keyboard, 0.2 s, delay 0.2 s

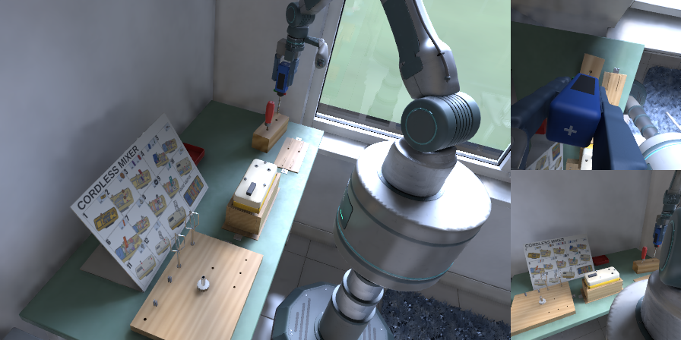R 190 633 1236, 0 100 -1, 89 0 -45, 41. Base. Camera 1661, 7 66 75, 99 -10 0

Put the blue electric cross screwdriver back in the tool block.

> f5 x10
